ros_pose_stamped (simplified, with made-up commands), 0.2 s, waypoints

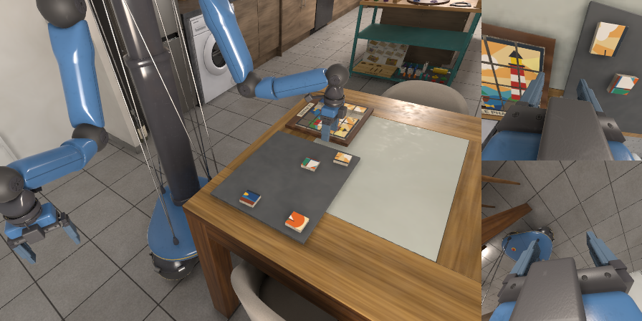R 445 -457 855, 0 0 -100, 0 -100 0, 94. L 428 476 820, 0 1 -100, 42 -91 -1, 66. Base. Camera 1068 -208 1452, -69 33 -64, 49 87 -8
right_pose: {position: {x: 0.4454, y: -0.4573, z: 0.8545}, orientation: {x: 1.000, y: 0.000, z: 0.000, w: 0.000}}
right_gripper: {position: 0.0940}
left_pose: {position: {x: 0.4284, y: 0.4758, z: 0.8203}, orientation: {x: -0.977, y: -0.213, z: -0.003, w: 0.004}}
left_gripper: {position: 0.0663}
base: {forward: 0.0000, left: 0.0000, turn_left: 0.000}

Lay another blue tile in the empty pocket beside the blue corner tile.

right_pose: {position: {x: 0.4449, y: -0.4577, z: 0.8540}, orientation: {x: 1.000, y: 0.000, z: 0.000, w: 0.000}}
left_pose: {position: {x: 0.4408, y: 0.4173, z: 0.8200}, orientation: {x: -0.978, y: -0.209, z: -0.001, w: -0.001}}
base: {forward: -0.0001, left: 0.0004, turn_left: 0.000}
